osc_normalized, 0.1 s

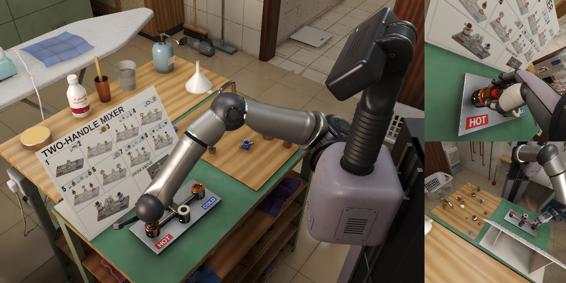R 545 -51 71, 1 0 -100, 25 -97 0, 20, tips 9 23 104, 21 53 105, 6 58 105, -9 36 47. Base. Camera 302 625 1000, 7 -74 -67, -100 -9 -1

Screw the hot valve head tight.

[-0.004, -0.001, 0.001, -0.001, -0.002, -0.077, 0.87, 0.000, 0.000, 0.000, 0.000, 0.000, 0.000, 0.000, 0.000, 0.000, 0.000, 0.000, 0.000, 0.000, 0.000, 0.000]
